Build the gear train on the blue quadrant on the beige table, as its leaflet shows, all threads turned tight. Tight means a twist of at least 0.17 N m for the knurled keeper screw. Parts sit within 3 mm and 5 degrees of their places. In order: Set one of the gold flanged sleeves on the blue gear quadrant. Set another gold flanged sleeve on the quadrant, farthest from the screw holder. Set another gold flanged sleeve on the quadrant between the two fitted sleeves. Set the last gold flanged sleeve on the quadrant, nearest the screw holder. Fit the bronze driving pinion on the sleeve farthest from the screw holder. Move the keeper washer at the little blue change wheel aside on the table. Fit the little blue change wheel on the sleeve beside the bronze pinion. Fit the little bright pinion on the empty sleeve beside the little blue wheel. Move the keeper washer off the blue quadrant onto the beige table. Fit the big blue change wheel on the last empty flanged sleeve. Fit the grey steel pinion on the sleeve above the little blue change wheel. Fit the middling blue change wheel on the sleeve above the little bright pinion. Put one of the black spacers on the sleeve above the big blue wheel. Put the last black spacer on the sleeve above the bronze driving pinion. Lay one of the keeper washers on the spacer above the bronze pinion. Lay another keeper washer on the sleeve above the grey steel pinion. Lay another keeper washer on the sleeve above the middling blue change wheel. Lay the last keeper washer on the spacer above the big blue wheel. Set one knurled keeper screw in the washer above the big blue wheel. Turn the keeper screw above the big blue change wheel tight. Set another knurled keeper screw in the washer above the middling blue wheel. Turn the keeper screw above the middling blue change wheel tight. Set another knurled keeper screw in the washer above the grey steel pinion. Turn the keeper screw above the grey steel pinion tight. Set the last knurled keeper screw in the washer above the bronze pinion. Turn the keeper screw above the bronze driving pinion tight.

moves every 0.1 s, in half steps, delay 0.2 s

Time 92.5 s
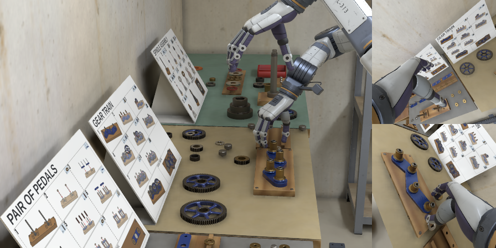C520 R560675676500600501411500455057t515511625i524582625m506583626r490540565l479540559e618620762 L536588559500600500599500487096t515512623i521394624m504394625r487393622l472396602e596588497

R454466498500488500500
R425472498500482500500
R409490498499478498500
R408512498497478499500e453496477
R427534500498482501500
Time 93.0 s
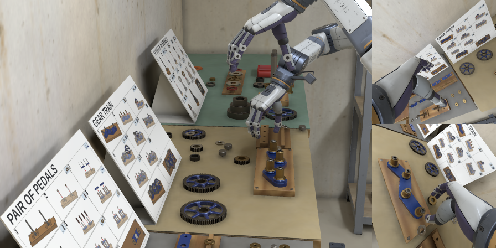C520 R552668676500600501414500448057t515511625i524582625m506583626r490540566l478539560e614617761 L537588559500600500599500487096t515512623i521394624m504394625r487393622l472396602e596588498

R455550500501490502500
R478548500501496502500
R494536500
R498520501
R500510500
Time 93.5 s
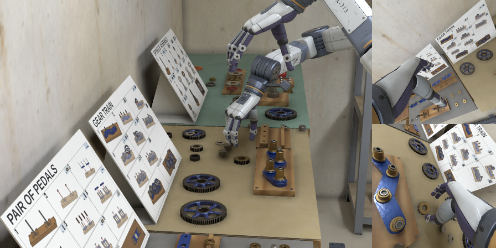C520 R536675676500600500421500438057t515511625i524582625m506583626r490540566l478539560e606619756 L536588559500600500599500487096t515512623i521394624m504394625r487393622l472396602e596588497

hold
hold
hold
R500516500
R500530500
R500544500
